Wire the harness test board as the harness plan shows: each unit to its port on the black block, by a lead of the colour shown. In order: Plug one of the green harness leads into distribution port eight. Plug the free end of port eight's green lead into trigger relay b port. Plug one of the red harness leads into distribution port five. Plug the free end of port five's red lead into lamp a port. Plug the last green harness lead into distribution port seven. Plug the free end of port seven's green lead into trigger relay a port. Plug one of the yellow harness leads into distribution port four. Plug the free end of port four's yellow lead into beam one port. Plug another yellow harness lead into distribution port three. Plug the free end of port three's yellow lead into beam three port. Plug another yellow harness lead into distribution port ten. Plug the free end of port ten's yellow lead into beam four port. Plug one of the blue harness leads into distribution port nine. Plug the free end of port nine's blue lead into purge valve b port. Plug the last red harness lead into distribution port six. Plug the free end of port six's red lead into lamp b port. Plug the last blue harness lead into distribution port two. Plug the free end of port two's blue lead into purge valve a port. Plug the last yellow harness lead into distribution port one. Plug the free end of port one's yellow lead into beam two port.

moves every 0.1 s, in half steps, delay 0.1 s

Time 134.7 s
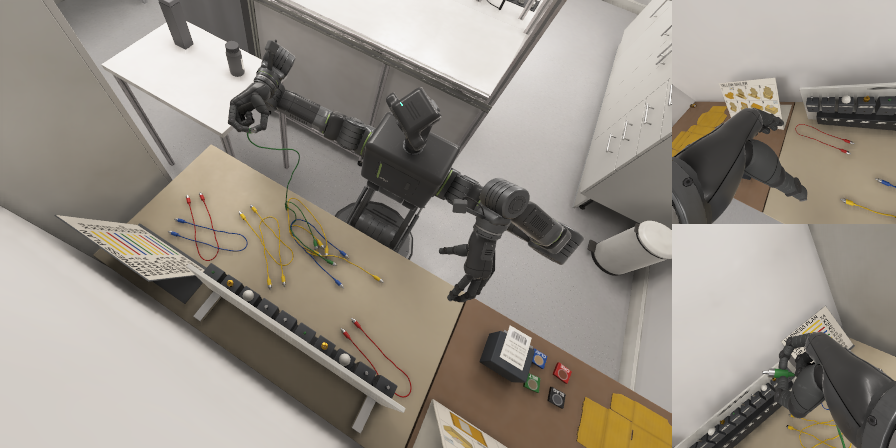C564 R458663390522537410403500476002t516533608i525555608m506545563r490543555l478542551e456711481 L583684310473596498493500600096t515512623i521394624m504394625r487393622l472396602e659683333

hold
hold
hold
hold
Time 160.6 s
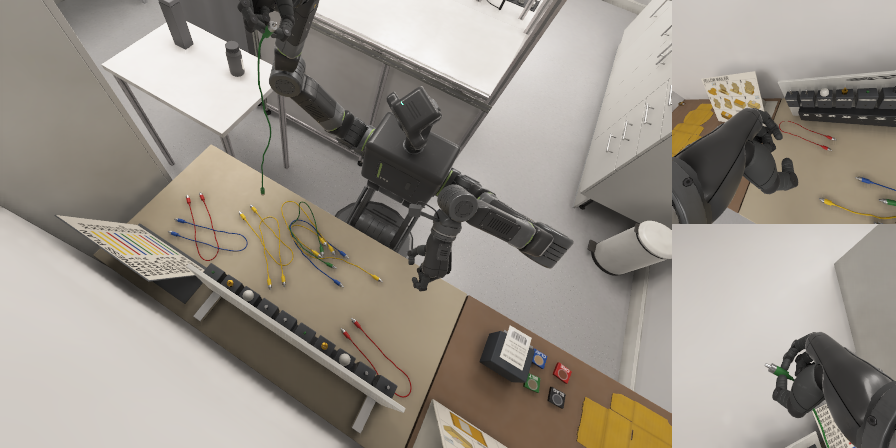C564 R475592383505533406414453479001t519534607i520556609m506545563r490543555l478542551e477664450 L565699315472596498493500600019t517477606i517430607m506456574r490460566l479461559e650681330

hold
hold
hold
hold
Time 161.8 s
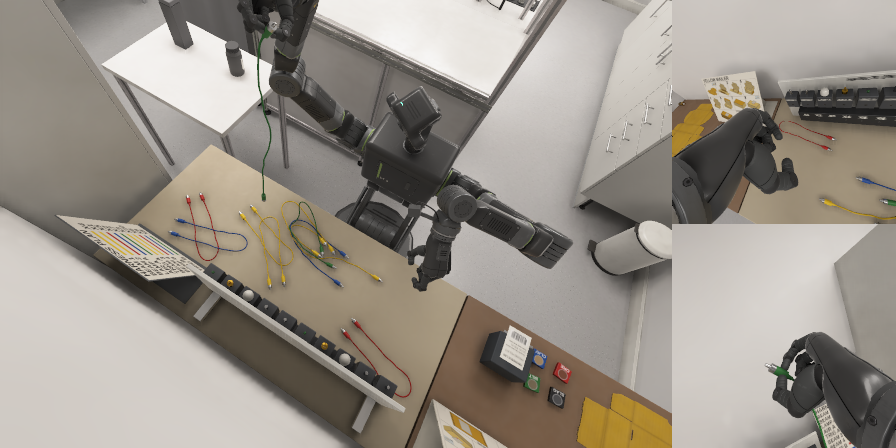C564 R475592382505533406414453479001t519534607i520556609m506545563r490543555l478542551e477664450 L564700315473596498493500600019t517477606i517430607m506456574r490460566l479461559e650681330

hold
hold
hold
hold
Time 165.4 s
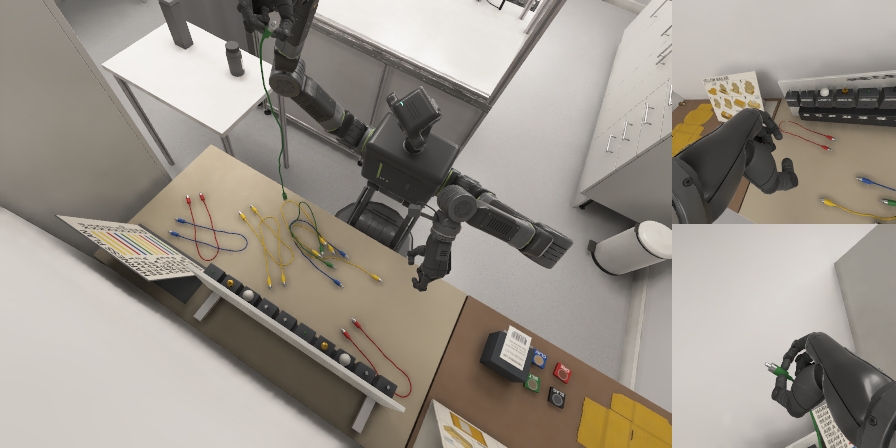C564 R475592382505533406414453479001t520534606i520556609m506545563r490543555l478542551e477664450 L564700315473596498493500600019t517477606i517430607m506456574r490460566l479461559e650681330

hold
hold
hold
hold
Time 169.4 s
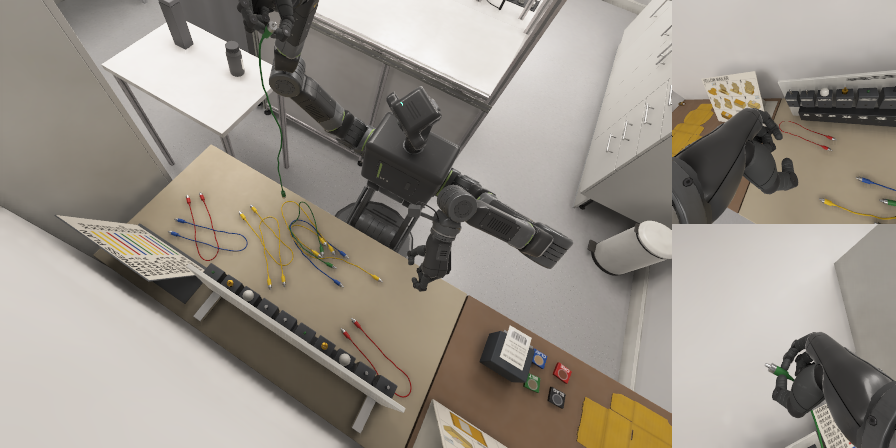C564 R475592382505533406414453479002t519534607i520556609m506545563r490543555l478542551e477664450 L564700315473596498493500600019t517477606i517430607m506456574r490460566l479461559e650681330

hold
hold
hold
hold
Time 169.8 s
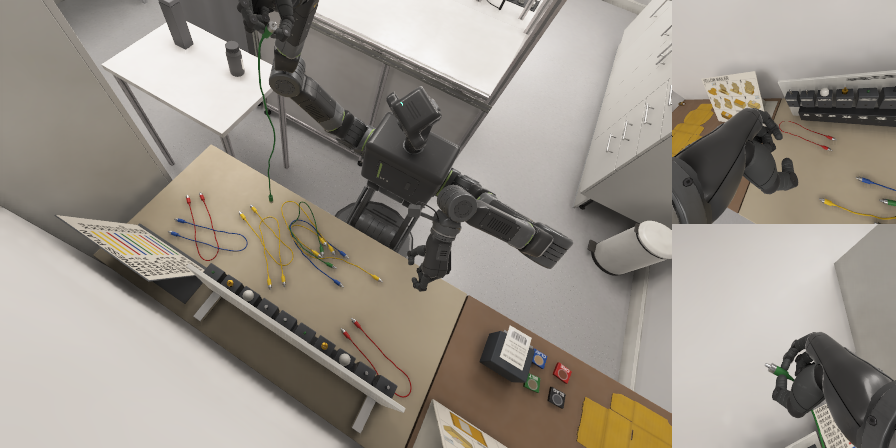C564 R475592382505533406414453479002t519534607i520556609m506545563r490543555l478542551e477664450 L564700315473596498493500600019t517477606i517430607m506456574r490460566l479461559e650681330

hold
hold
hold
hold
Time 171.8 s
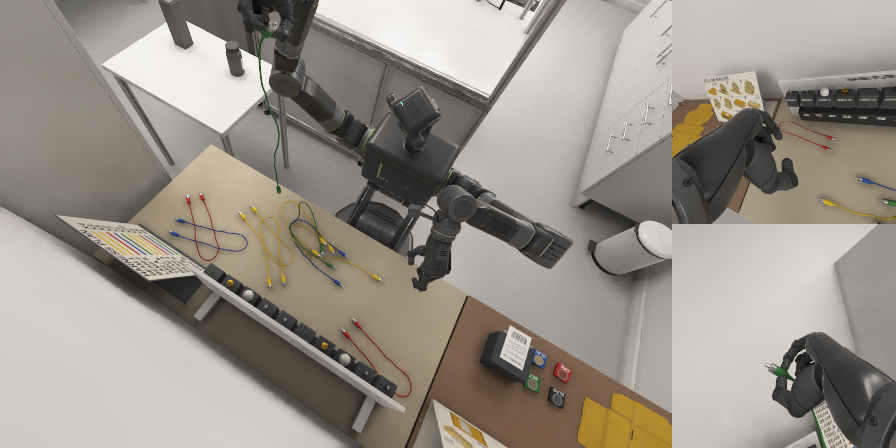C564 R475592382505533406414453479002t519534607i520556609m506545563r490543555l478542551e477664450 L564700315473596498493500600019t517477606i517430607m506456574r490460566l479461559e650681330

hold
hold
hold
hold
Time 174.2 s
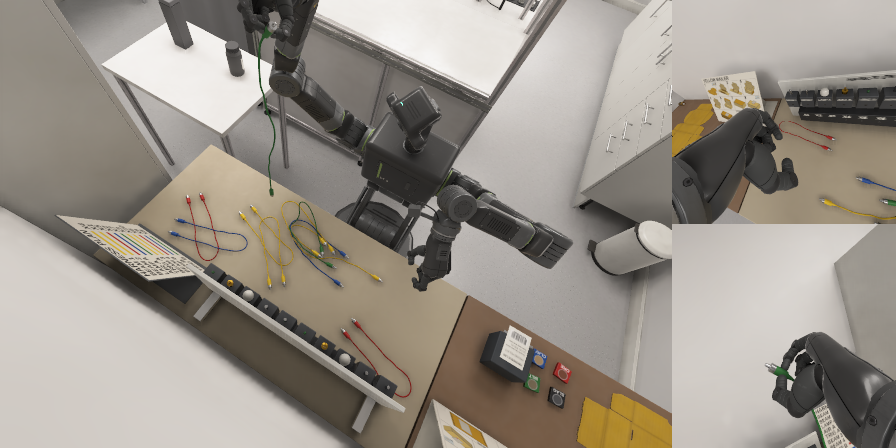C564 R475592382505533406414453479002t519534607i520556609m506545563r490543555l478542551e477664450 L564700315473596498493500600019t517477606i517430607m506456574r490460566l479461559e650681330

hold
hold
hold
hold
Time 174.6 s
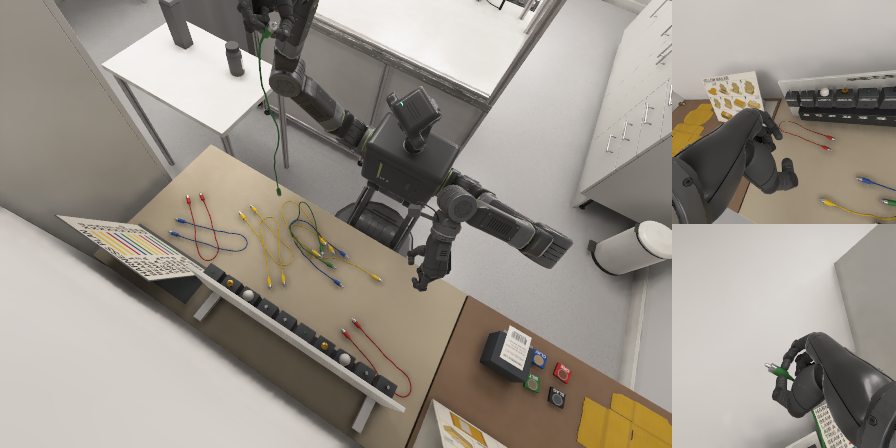C564 R475592382505533406414453479002t519534607i520556609m506545563r490543555l478542551e477664450 L564700315473596498493500600019t517477606i517430607m506456574r490460566l479461559e650681330

hold
hold
hold
hold
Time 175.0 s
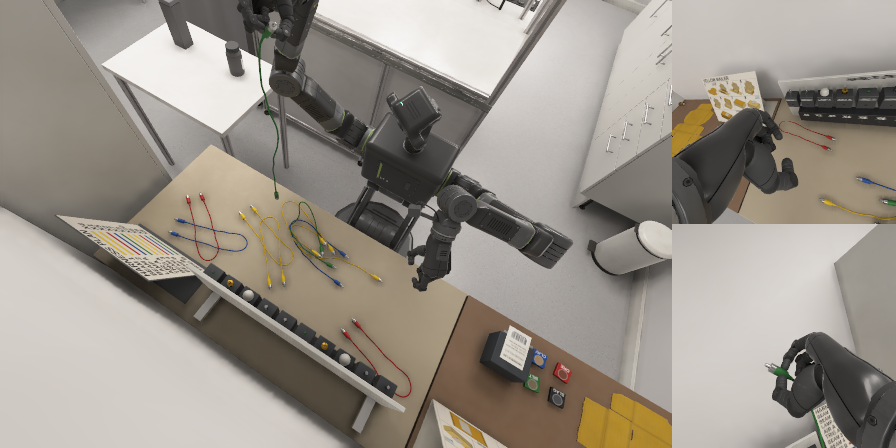C564 R475592382505533406414453479002t519534607i520556609m506545563r490543555l478542551e477664450 L564700315473596498493500600019t517477606i517430607m506456574r490460566l479461559e650681330

hold
hold
hold
hold
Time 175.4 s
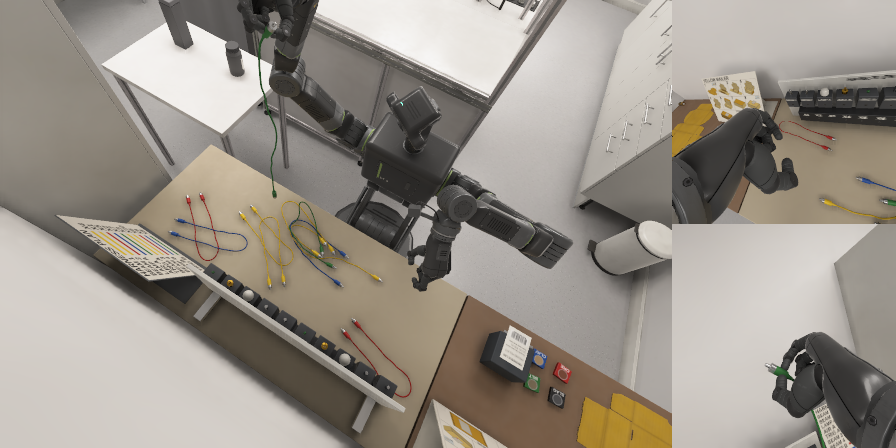C564 R475592382505533406414453479002t519534607i520556609m506545563r490543555l478542551e477664450 L564700315473596498493500600019t517477606i517430607m506456574r490460566l479461559e650681330

hold
hold
hold
hold
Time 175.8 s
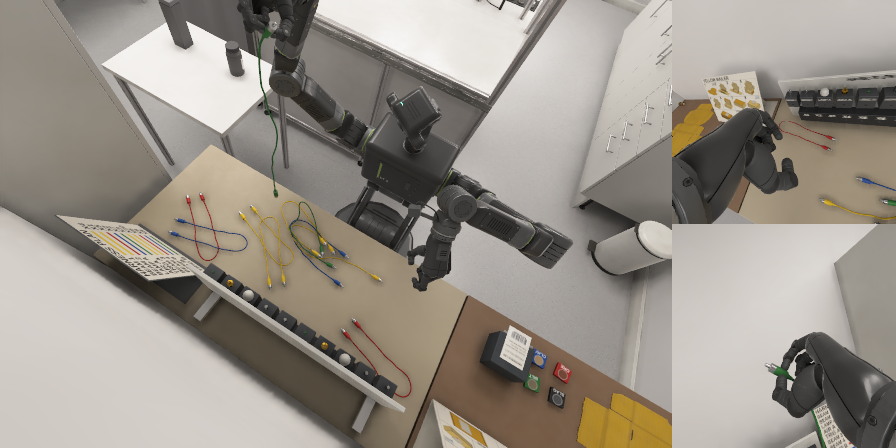C564 R475592382505533406414453479002t519534607i520556609m506545563r490543555l478542551e477664450 L564700315473596498493500600019t517477606i517430607m506456574r490460566l479461559e650681330

hold
hold
hold
hold
hold
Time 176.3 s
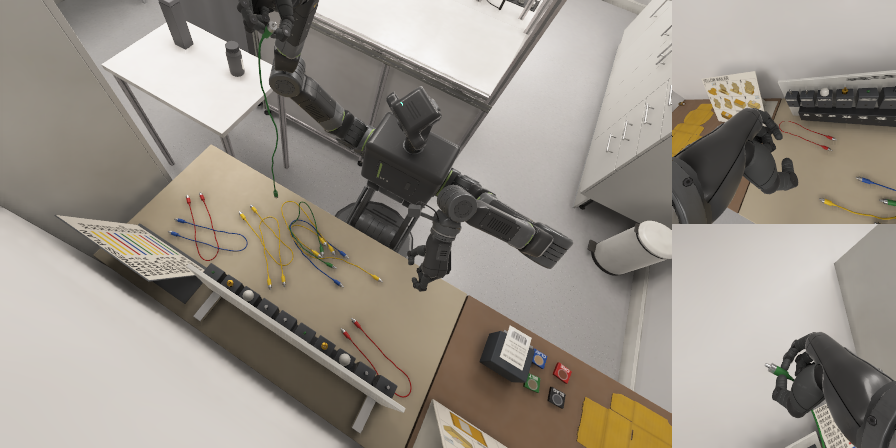C564 R475592382505533406414453479002t519534607i520556609m506545563r490543555l478542551e477664450 L564700315473596498493500600019t517477606i517430607m506456574r490460566l479461559e650681330

hold
R511502487501498498500
R522508474501496496500
R528512461502496494500
R530512462502496494500
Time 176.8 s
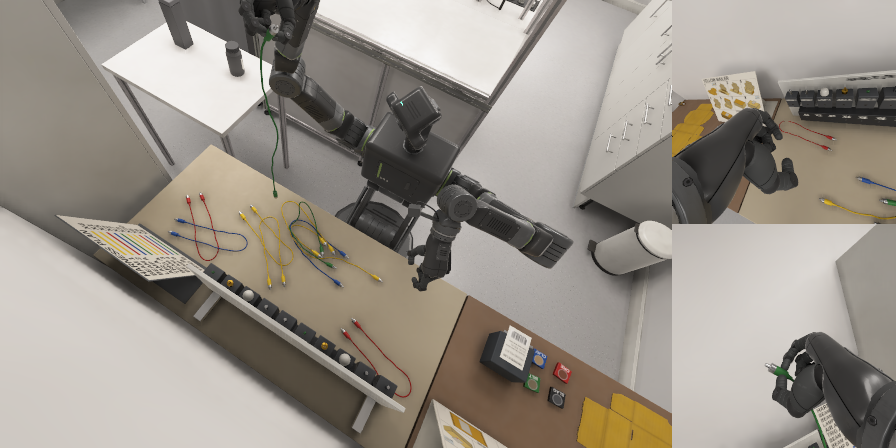C564 R477594379507533406414455477002t519534607i520556609m506545563r490543555l478542551e477664448 L564700315473596498493500600019t517477606i517430607m506456574r490460566l479461559e650681330

R529512464502496494500
R529512464502496494500 L501498503
R529514459504496493500
R536518451504496493500
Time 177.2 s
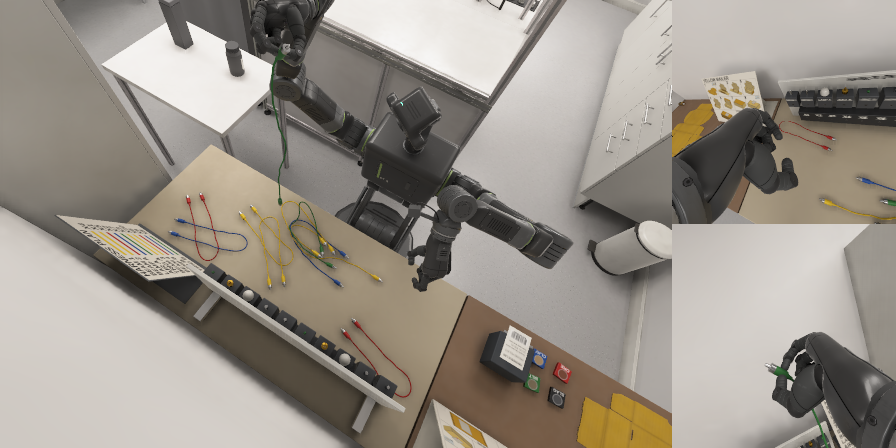C564 R482596372511534407413458474002t519534607i520556609m506545563r490543555l478542551e478664444 L564700315473596498493500600019t517477606i517430607m506456574r490460566l479461559e649681330

R542522440503494491500
R549528430504494489500
R551530425505494487500
R554532423505494487500
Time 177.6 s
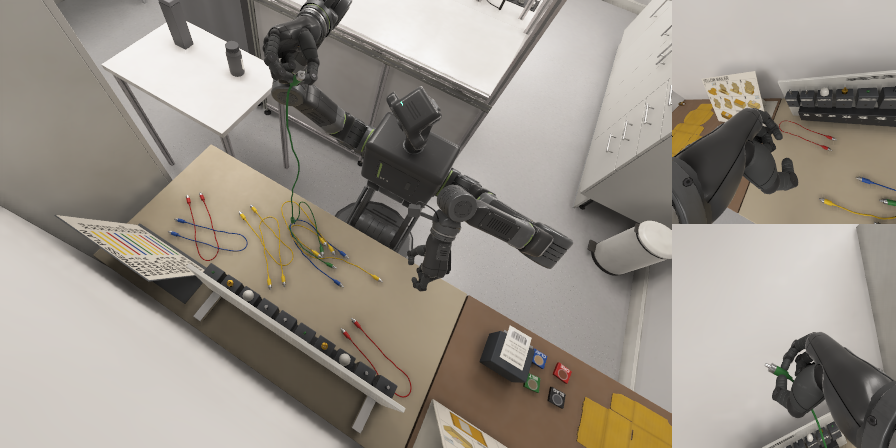C564 R490601360517536408411465470002t519534607i520556609m506545563r490543555l478542551e480663437 L564700315473596498493500600019t517477606i517430607m506456574r490460566l479461559e649681330

R553534425505492487500
R553536425505492487500
R551536426506492489500
R551536425506492489500
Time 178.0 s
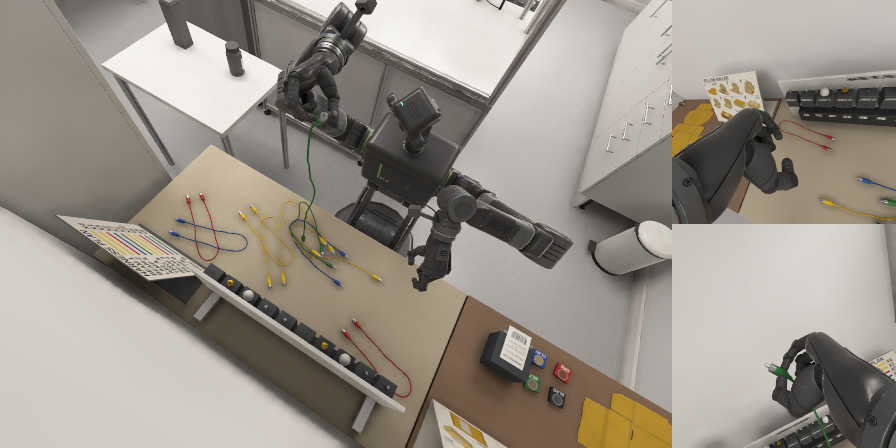C564 R501608345524537410410474465002t519534607i520556609m506545563r490543555l478542551e483664428 L564700314473596498493500600019t517477606i517430607m506456574r490460566l479461559e649681330

R551538425505492487500
R553540425505494487500
R551540426504494489500
R551542426504494489500
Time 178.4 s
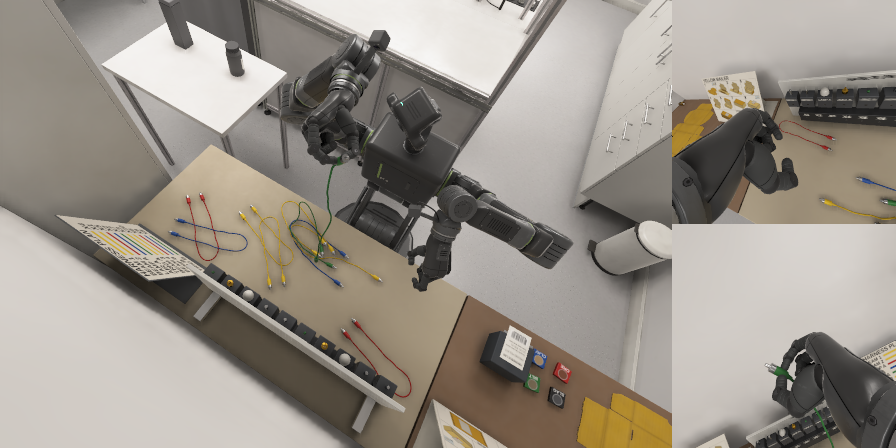C564 R511616330531538413410482460002t519534607i520556609m506545563r490543555l478542551e488665418 L565700314473596498493500600019t517477606i517430607m506456574r490460566l479461559e650681330

R549544426505492487500
R550544428505492487500
R542538440504494489500
R533530454503496492500
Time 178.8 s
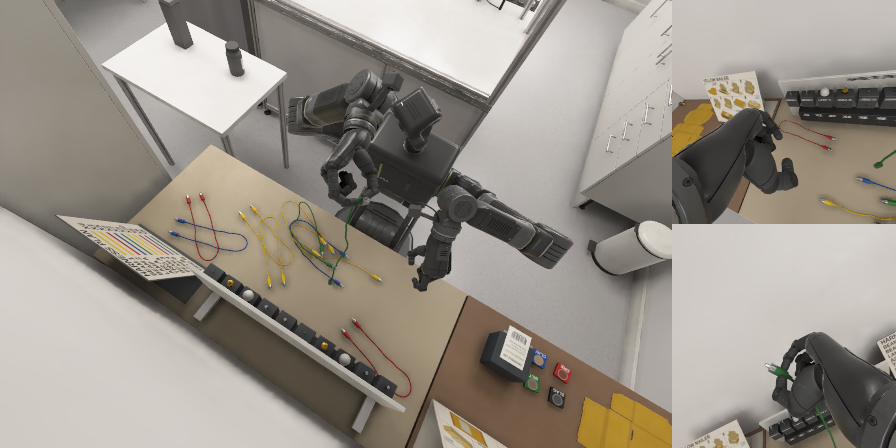C564 R521625316538538416411491455002t519534607i520556609m506545563r490543555l478542551e493667409 L565700314472596498493500600019t517477606i517430607m506456574r490460566l479461559e650681330

R525522464502496494500
R524520466502496494500
R525524464502496494500
R522524465502498494500
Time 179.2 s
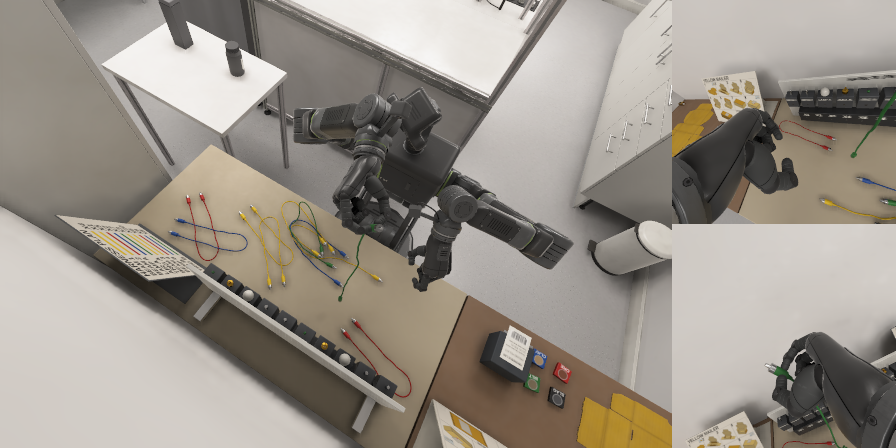C564 R526630308542538418412496453002t519534607i520556609m506545563r490543555l478542551e497669405 L565700315472596498493500600019t517477606i517430607m506456574r490460566l479461559e650681330

R521520471502498494500
R512518479
R489528501505502498500
R464542519506508500500
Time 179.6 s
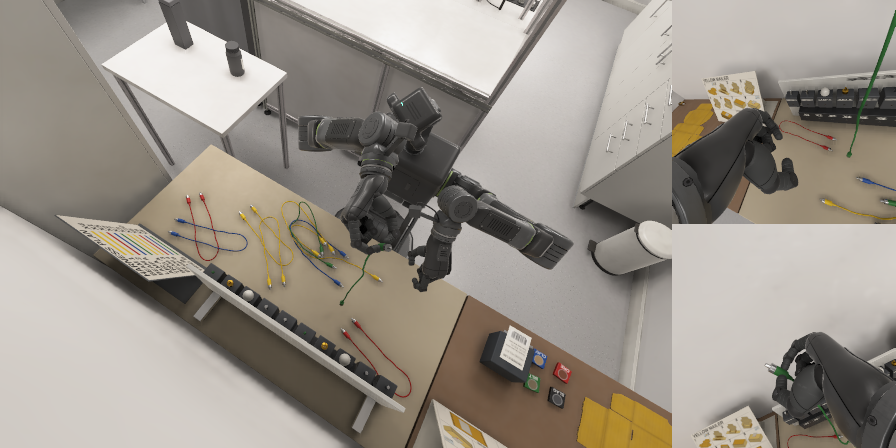C564 R530634302544538419412499452002t519534607i520556609m506545563r490543555l478542551e498671402 L565700314472596498493500600019t517477606i517430607m506456574r490460566l479461559e650681330

R444552534510512501500
R441556537511512504500t501512494i501486490
R441556537511512504500t501514493i502485488
R445556536511512504500t501516492i502483487
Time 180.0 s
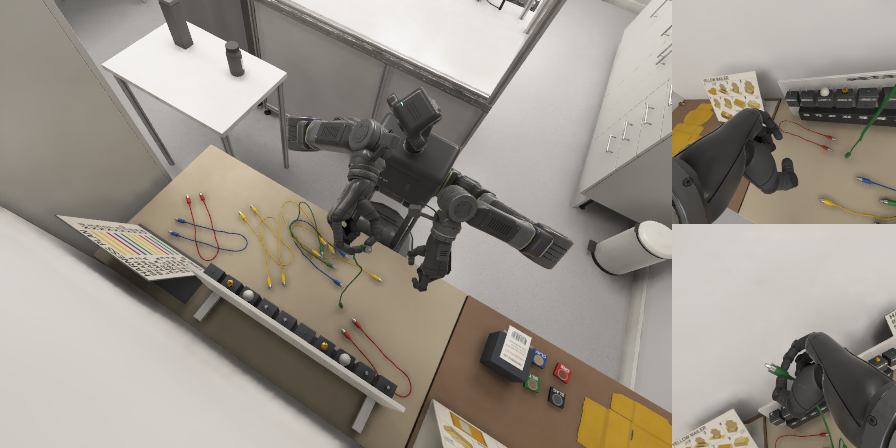C564 R520645307538544418409501458002t519534607i520556609m506545563r490543555l478542551e487675406 L564700315472596498493500600019t517477606i517430607m506456574r490460566l479461559e650681330

R446556534512512502500t502518490i504482485
R443558536514514503500t502519489i505481485
R443560536514514503500
R443564537516516503500i505481485
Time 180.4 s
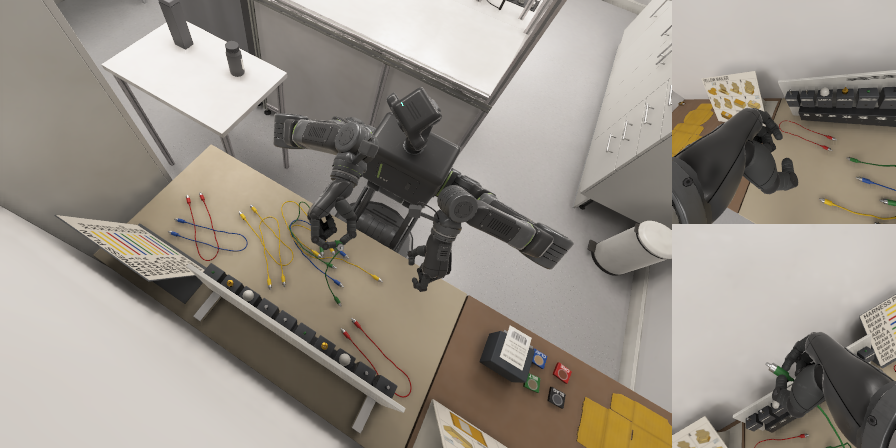C564 R509656313530551419406502466001t519534607i519556608m506545563r490543555l478542551e478679411 L565700314472596498493500600019t517477606i517430607m506456574r490460566l479461559e650681330

R442568539518516504500
R439574542520518503500
R438582544521522501500
R438586546523524501500
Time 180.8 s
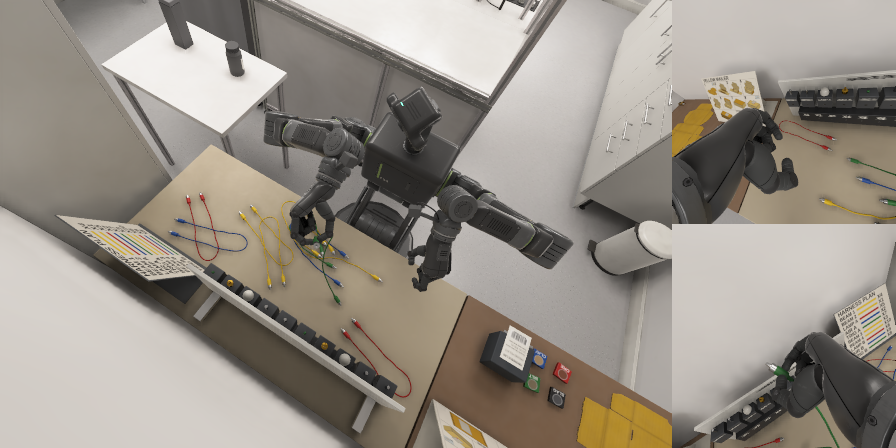C564 R497670320520560422403503477001t519534607i519556608m506545563r490543555l478542551e471684417 L565700314472596498493500600019t517477606i517430607m506456574r490460566l479461559e650681330

R438588546523524500500
R438588546525524500500
R438588544524526498500
R439588542524526498500
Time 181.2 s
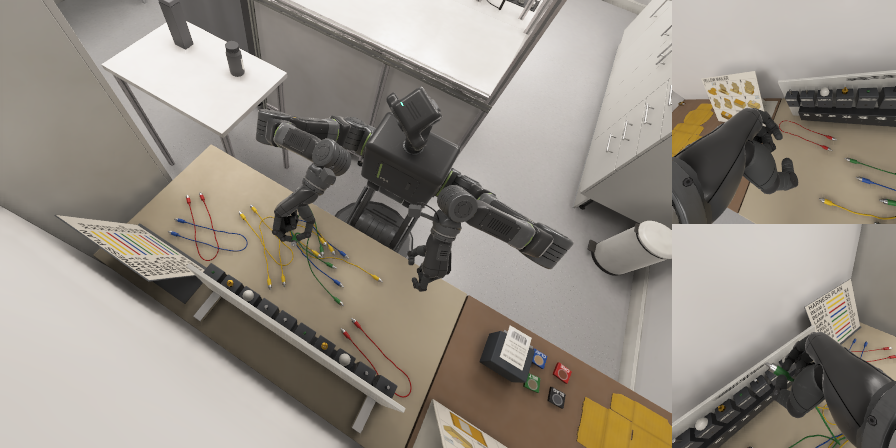C564 R485688329508571430400505494001t519534607i519556608m506545563r490543555l478542551e465689422 L565700315472596498493500600019t517477606i517430607m506456574r490460566l479461559e650681330

R438590540525526496500e483512526
R436592539527526495500e487500531
R436590539525528494500e490498528
R436590537525528494500e491504520
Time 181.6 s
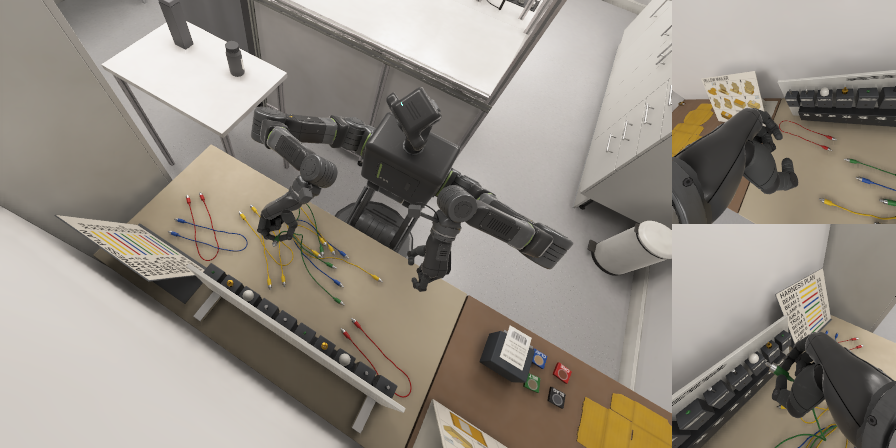C564 R472706336499581442401508512001t519534607i519556608m506545563r490543555l478542551e462691427 L564700315472596498493500600019t517477606i517430607m506456574r490460566l479461559e650681330

R437592535524526491500e492510512
R436592531524526491500e490518505
R435594528525526489500t501519489e494514500
R437596523523526489500e495518490
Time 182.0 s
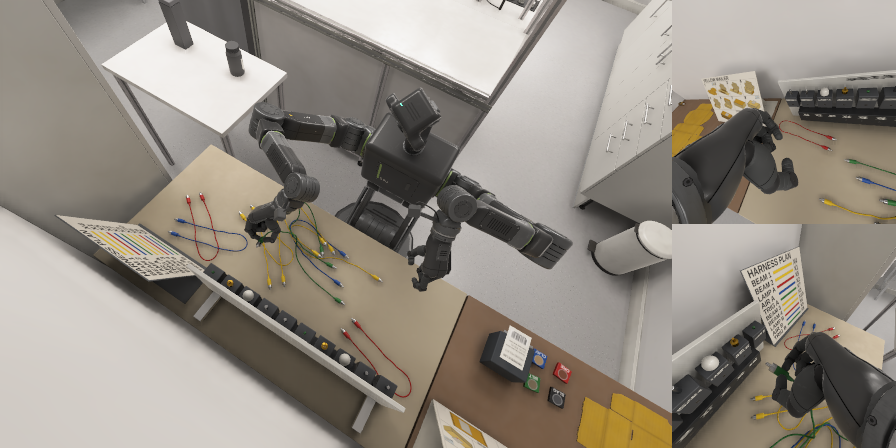C564 R460724343495590456405509531001t519534607i519556608m506545563r490543555l478542551e460693429 L564700315473596498494500600019t517477606i517430607m506456574r490460566l479461559e650681330

R433596517523528489500e496526482
R430590506521526488500e498532470
R431568478518522491500
R437540451513514494500
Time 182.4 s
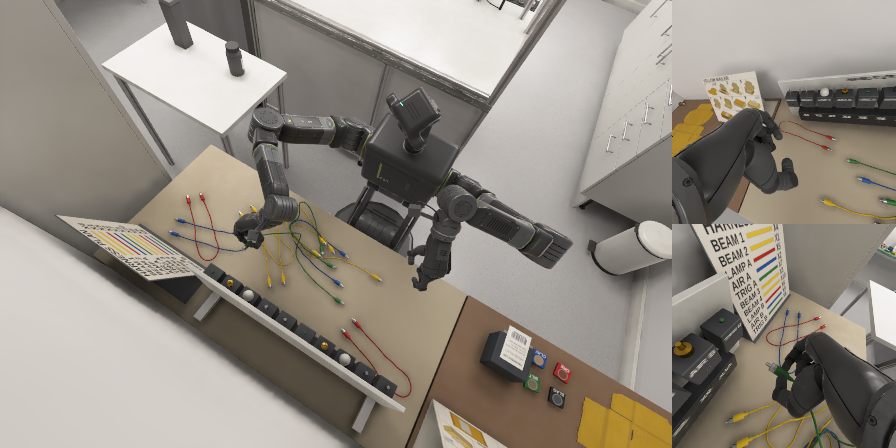C564 R446743346496595470413511548001t519534607i519556608m506545563r490543555l478542551e460698424 L564700315473596498493500600019t517477606i517430607m506456574r490460566l479461559e649681330

R451516441507508498500
R468504451
R484496471
R494494487
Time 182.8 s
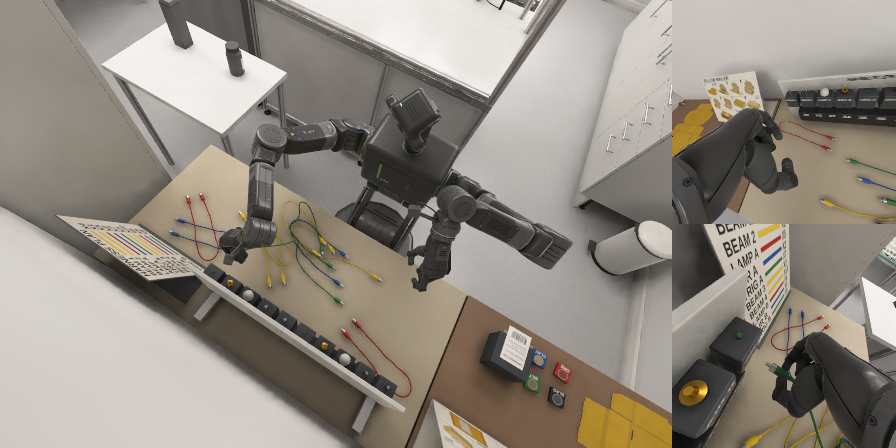C564 R438747336496597476416510553001t519534607i519556608m506545563r490543555l478542551e465701413 L564700314473596498493500600019t517477606i517430607m506456574r490460566l479461559e650681330

hold
hold
hold
Rt500519489
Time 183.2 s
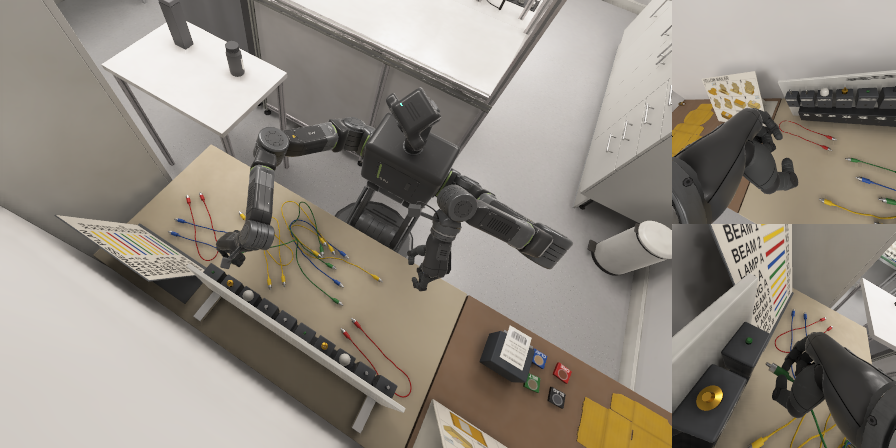C564 R437746335496597475416510553001t519534607i519556608m506545563r490543555l478542551e465701413 L564700315472596498493500600019t517477606i517430607m506456574r490460566l479461559e650681330

hold
R499498504
R497498503
R497498503
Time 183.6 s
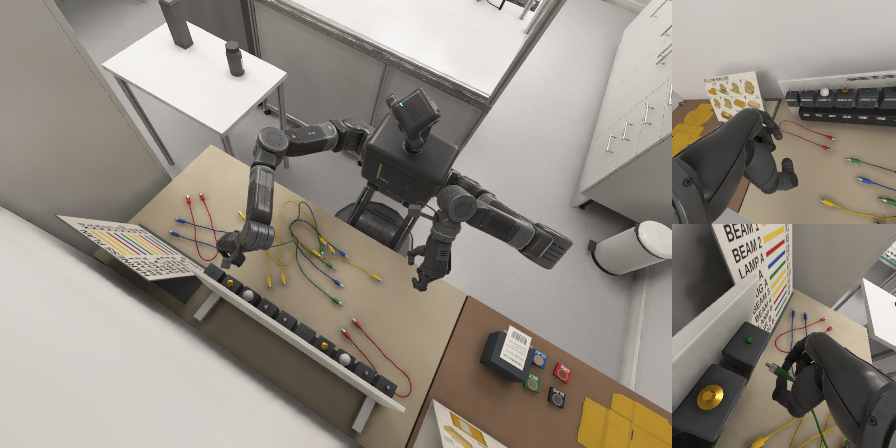C564 R437747335496597475416510553001t519534607i519556608m506545563r490543555l478542551e465701413 L564700315472596498493500600019t517477606i517430607m506456574r490460566l479461559e650681330

hold
hold
R502496501494490504500
R503496499489482509500
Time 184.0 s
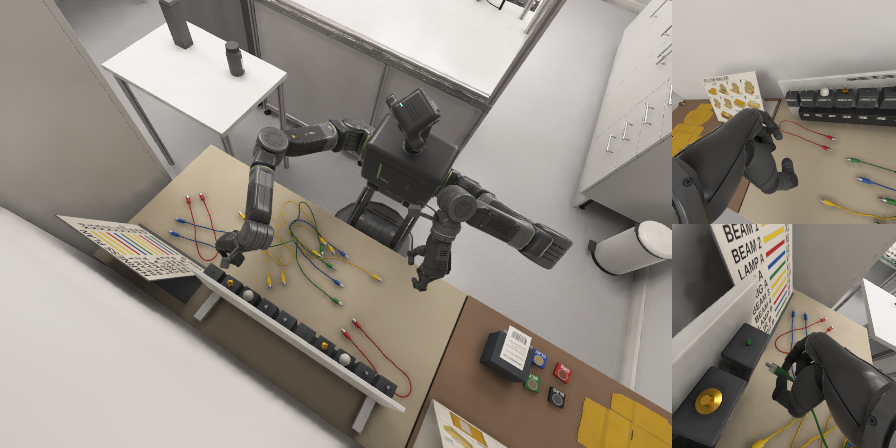C564 R436747335496597475416510553001t519534607i519556608m506545563r490543555l478542551e464701413 L564700315473596498493500600019t517477606i517430607m506456574r490460566l479461559e650681330

R502496501489484507500
R502498501
hold
hold
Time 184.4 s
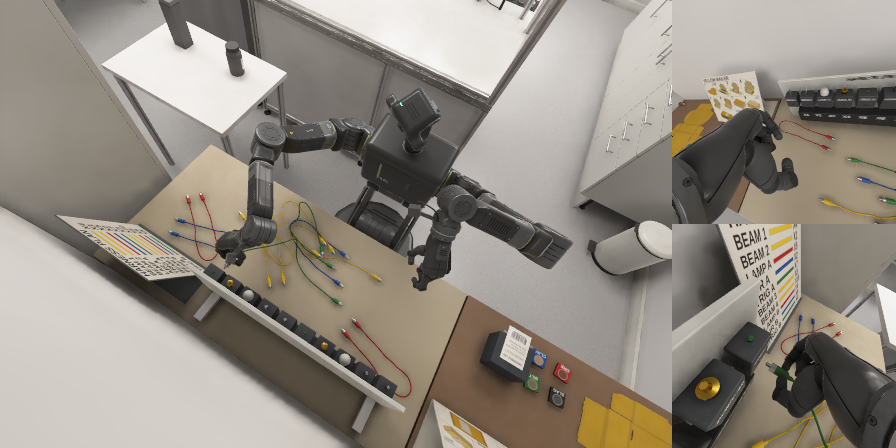C564 R436746335495595469411510545001t519534607i519556608m506545563r490543555l478542551e462701417 L564700315473596498493500600019t517477606i517430607m506456574r490460566l479461559e650681330

hold
hold
hold
hold
R499496497497500501500
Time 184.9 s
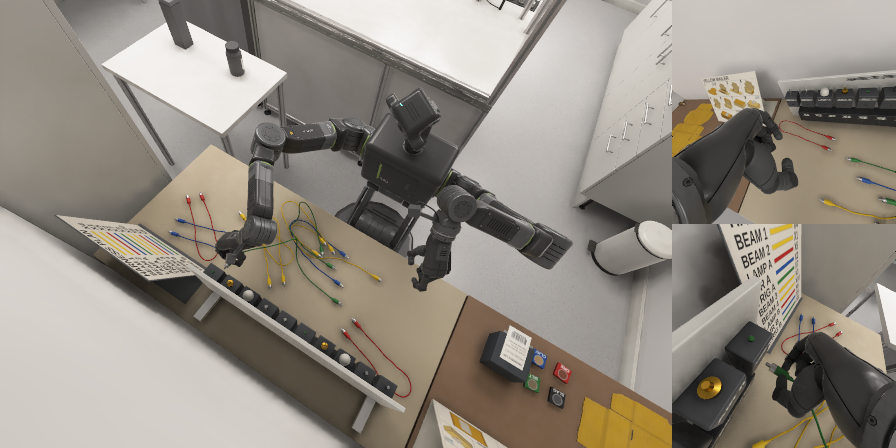C564 R437746334495595469411510545001t519534607i519556608m506545563r490543555l478542551e462701417 L564700315473596498493500600019t517477606i517430607m506456574r490460566l479461559e650681330

R496498494
R493498489499498502500t499519489
R493496489
R495494490
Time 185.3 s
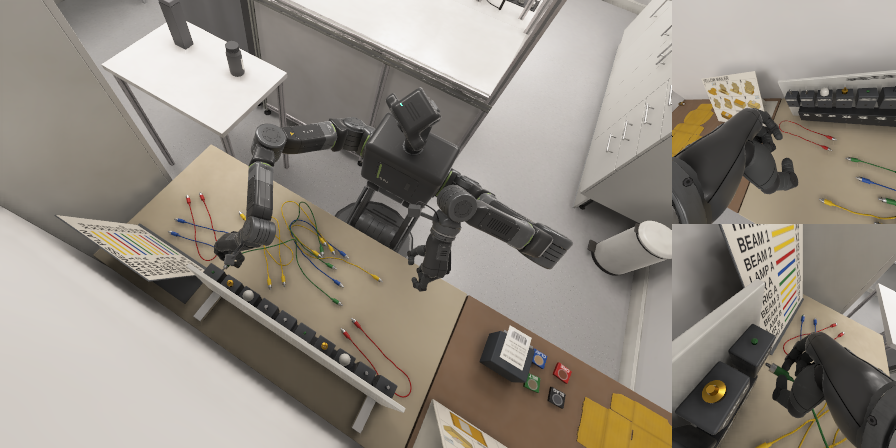C564 R435746332494595469411509544001t518534607i519556608m506545563r490543555l478542551e463701416 L564700315473596498493500600019t517477606i517430607m506456574r490460566l479461559e650681330

R496492492t499516491i504483487
R498492493i504482486
Rt502518490i505480484
hold
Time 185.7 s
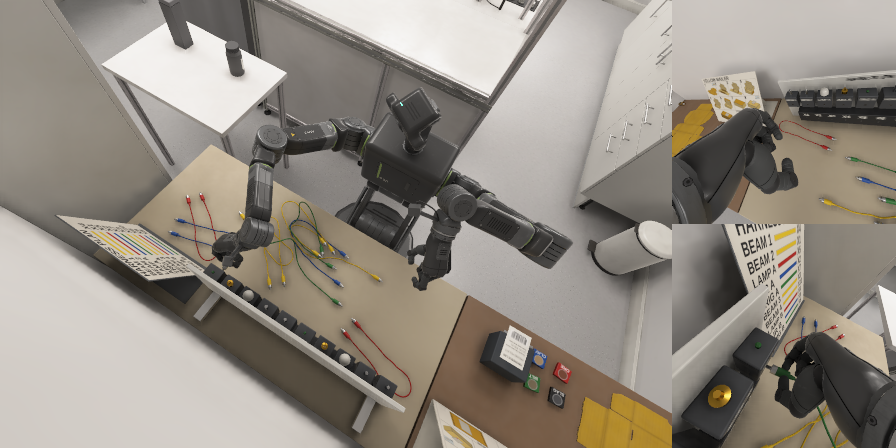C564 R435746332494595469411509544001t515534606i519556609m506545563r490543555l478542551e464701415 L564700315472596498494500600019t517477606i517430607m506456574r490460566l479461559e649681330

hold
hold
hold
R505496504
R509496510
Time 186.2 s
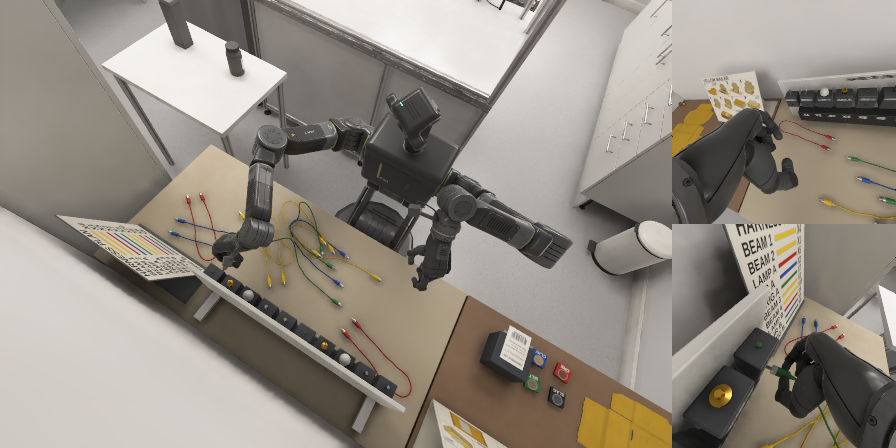C564 R435746332494595469411509544001t515534606i518556609m506545563r490543555l478542551e464701415 L564700315473596498493500600019t517477606i517430607m506456574r490460566l479461559e649681330

R513498517
R512498521t502514492i504483487m500500499
R509496516t502509495i503487490m500501499l500501499
Rt501507497i502489492
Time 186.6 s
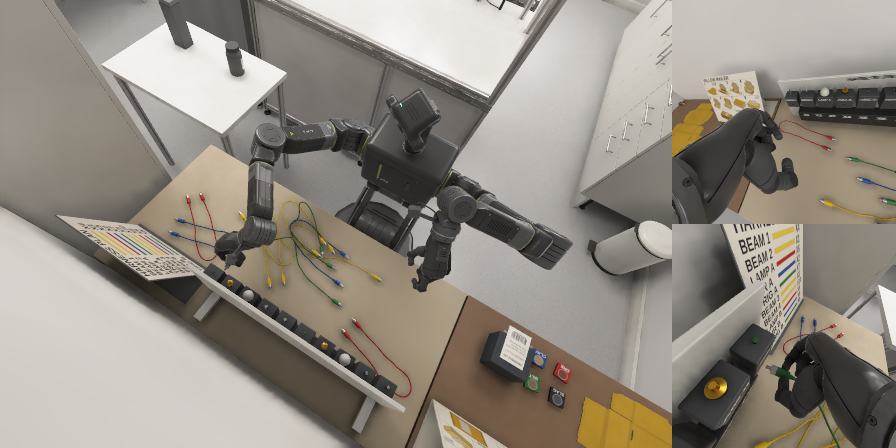C564 R437746334494595469411509544001t516534606i519556609m506545562r490543555l478542551e462701418 L564700314473596498493500600019t517477606i517430607m506456574r490460566l479461559e650681330

hold
Rl500499501
R501498503t502508495i494493495
hold
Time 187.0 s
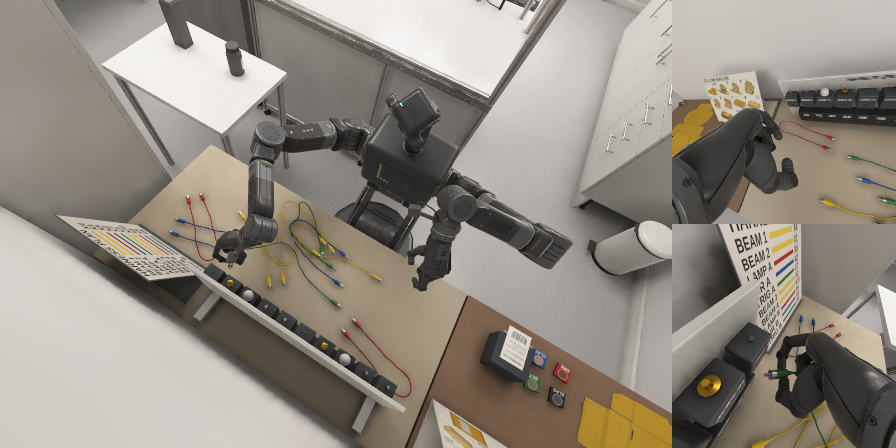C564 R437746334494595469411509544001t514534607i526554607m506546562r490543555l478542550e462701418 L564700314473596498493500600019t517477606i517430607m506456574r490460566l479461559e650681330

Rt504508495i496492494m500499501l501500500
hold
hold
hold
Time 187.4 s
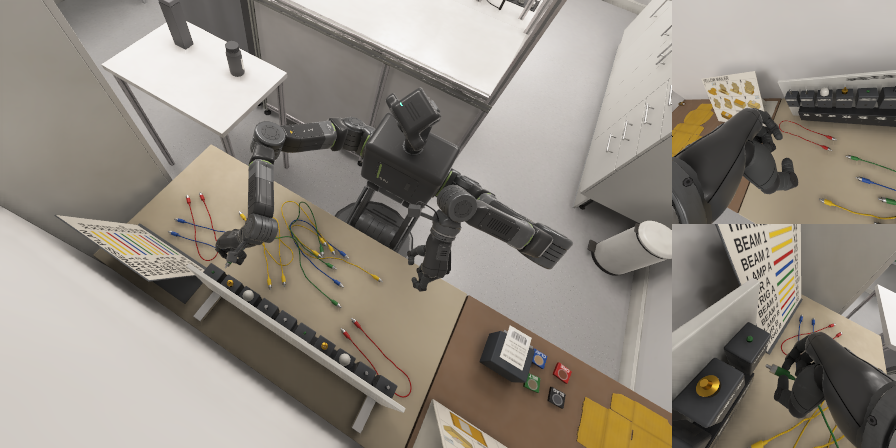C564 R437746335494595469411509544001t517534606i518557608m506545563r490543555l478542551e462701418 L564700315473596498493500600019t517477606i517430607m506456574r490460566l479461559e650681330

hold
hold
hold
hold
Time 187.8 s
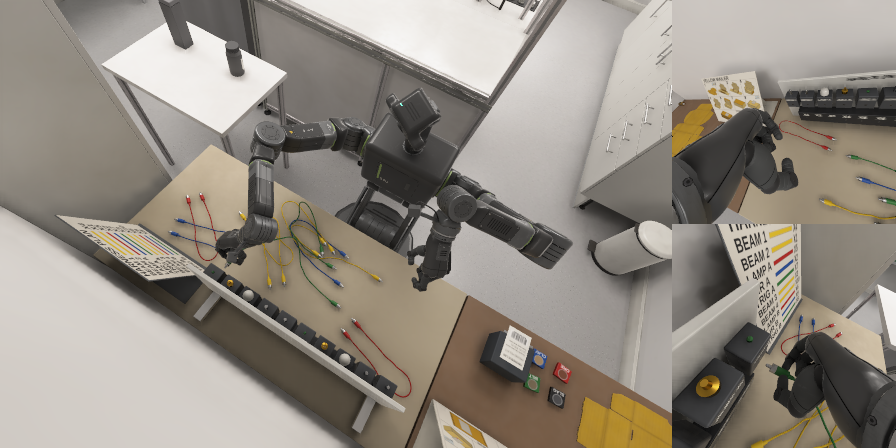C564 R437746335494595469411509544001t517534606i518557608m506545563r490543555l478542551e462701418 L564700315473596498493500600019t517477606i517430607m506456574r490460566l479461559e650681330

hold
hold
hold
hold
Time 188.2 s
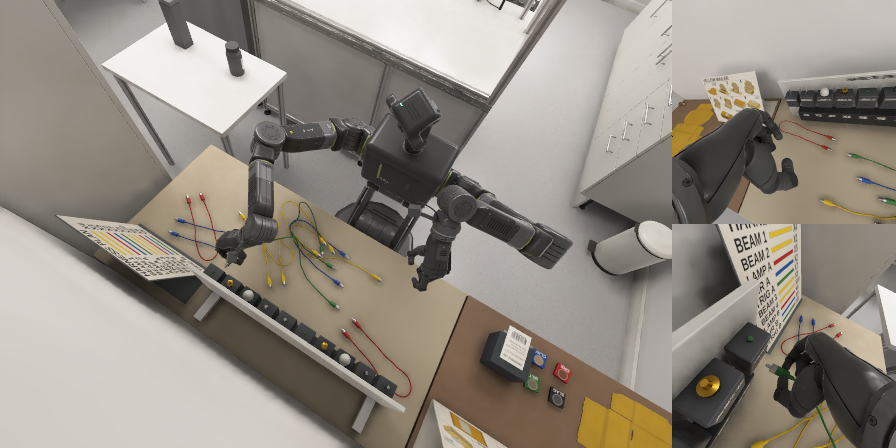C564 R437746335494595469411509544001t517534606i518556608m506545563r490543555l478542551e462701418 L564700315473596498493500600019t517477606i517430607m506456574r490460566l479461559e650681330

hold
hold
R501502498496510501500
R499506496494516500500
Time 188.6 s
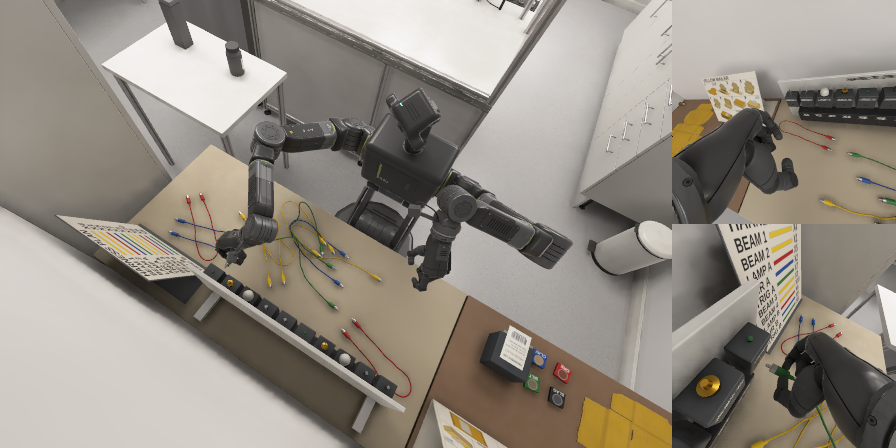C564 R437746335494595469411509544001t517534606i518556608m506545563r490543555l478542551e462701418 L564700315473596498493500600019t517477606i517430607m506456574r490460566l479461559e650681330

R501506496494514500500t501507497i503489493
hold
hold
hold
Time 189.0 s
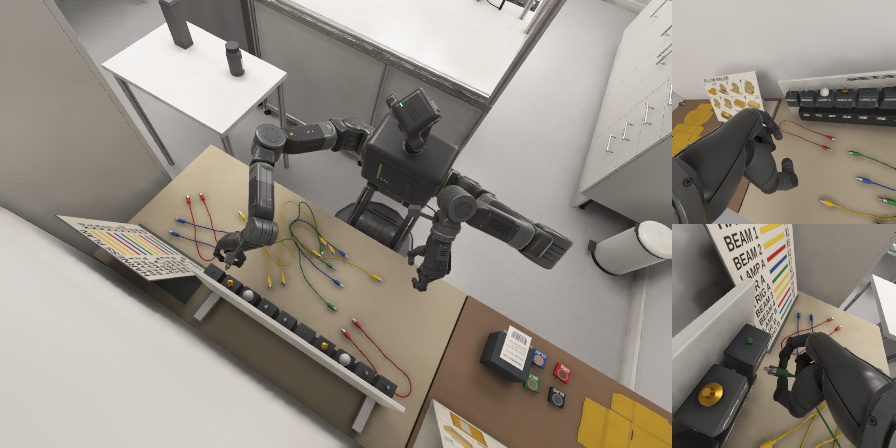C564 R437747334492594466414511550001t516533607i527554607m506545563r490543555l478542551e463701416 L564700314473596498493500600019t517477606i517430607m506456574r490460566l479461559e650681330

hold
Rt503509495
hold
hold
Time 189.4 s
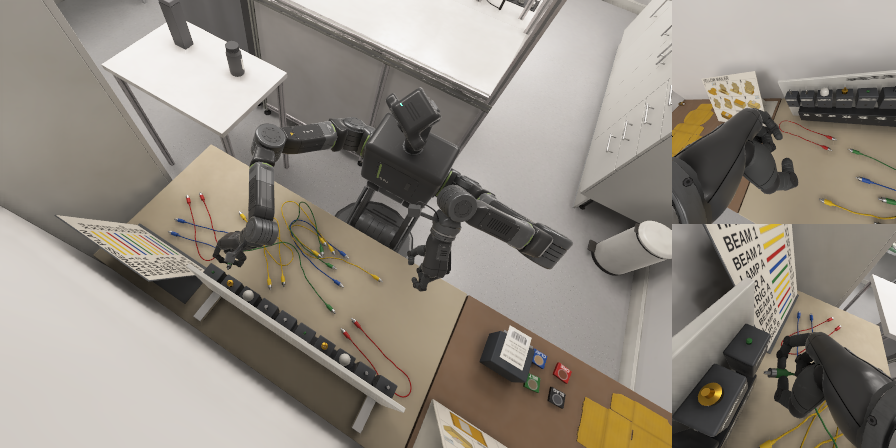C564 R437747334492594466414511550001t516534607i527554607m506545563r490543555l478542551e462701416 L564700315473596498493500600019t517477606i517430607m506456574r490460566l479461559e650681330

hold
Rt504509495i494490494
hold
hold
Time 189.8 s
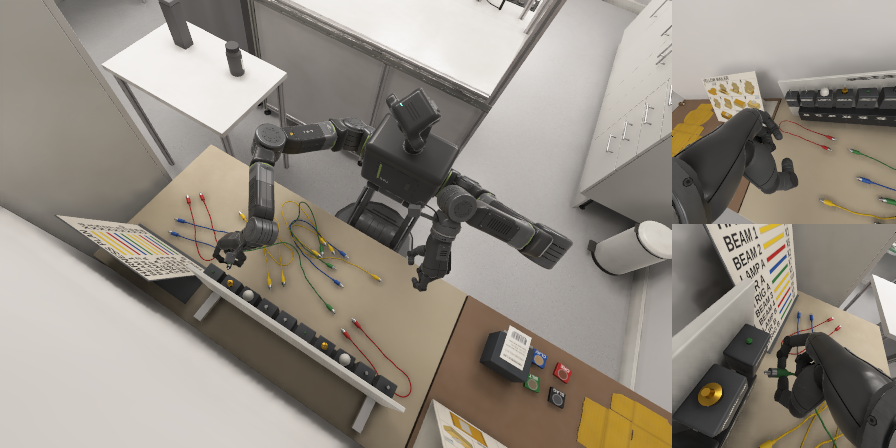C564 R437747334492594466414511550001t517534607i525555608m506545563r490543555l478542551e462701416 L564700315473596498493500600019t517477606i517430607m506456574r490460566l479461559e650681330

Rt505509495
hold
hold
hold
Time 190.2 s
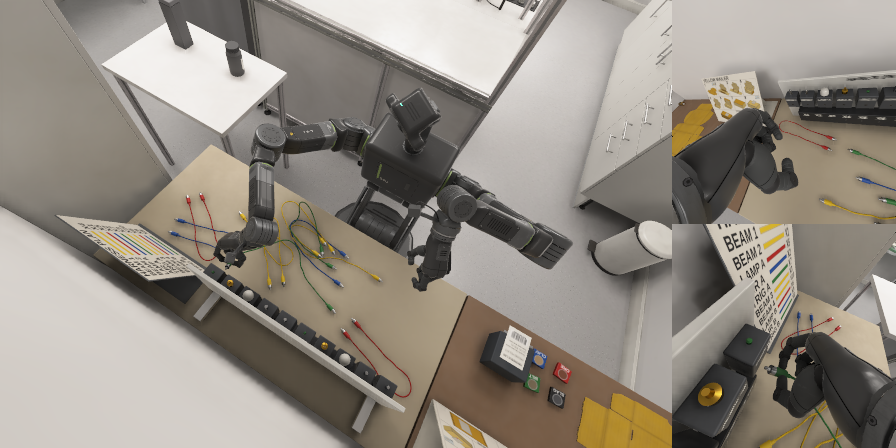C564 R437747334492594466414511550001t519533607i524555609m506545563r490543555l478542551e462701416 L564700315473596498493500600019t517477606i517430607m506456574r490460566l479461559e650681330

hold
hold
R514508520
R525518538503500499500
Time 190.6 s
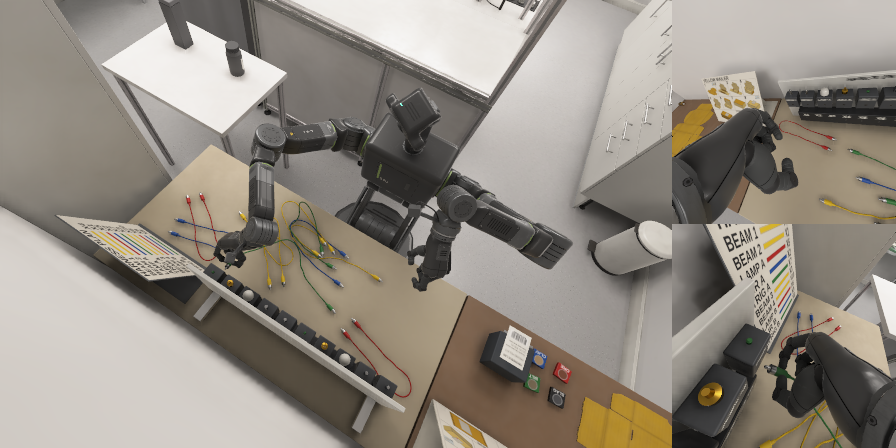C564 R437747334492594466414511550001t519533607i524555609m506545563r490543555l478542551e462701417 L564700315473596498493500600019t517477606i517430607m506456574r490460566l479461559e650681330

R532534549507496498500
R531546545513492498500t503510495i497488492
R526562536520490498500t503511494i497487491
R520568528524488498500i498488491
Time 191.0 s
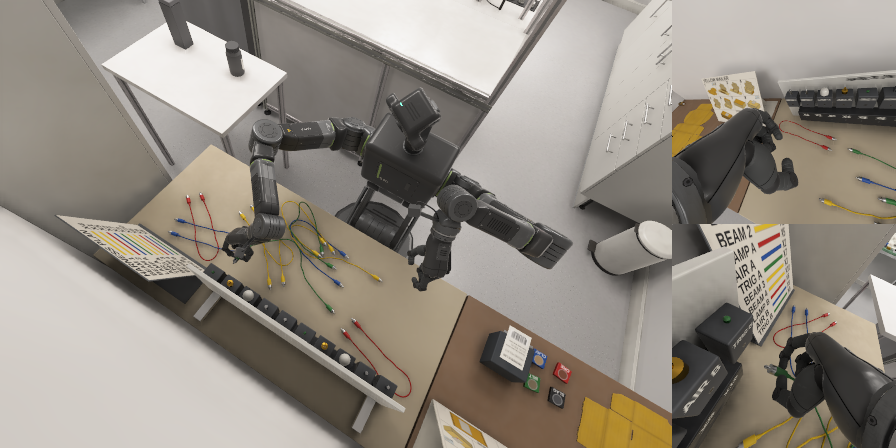C564 R442754342493595471413508548002t519533607i521556609m506545563r490543555l478542551e459704422 L564700315472596498494500600019t517477606i517430607m506456574r490460566l479461559e650681330

R517570523526486498500i501489493
R518572521527486496500
R518572521524488498500i498487491
R514572520520490496500
